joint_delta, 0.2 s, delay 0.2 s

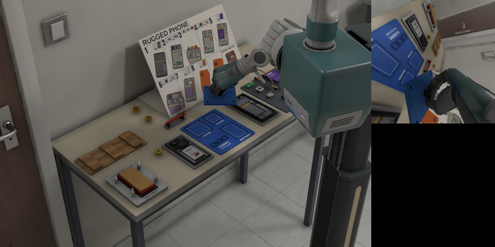R joints -60 -1 62 132 63 -42 -71, 111 -496 109, 8 -61 -79, 99 17 -3, 17, tips 16 26 124, 24 60 126, 7 56 125, -10 43 56, -22 42 51. Torso joints 760. Base. Camera 743 1048 1205, -25 -76 -60, -94 33 -2

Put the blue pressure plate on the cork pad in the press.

R568536407567376438560485t501525492i497486495m498490495r500499500l501499501
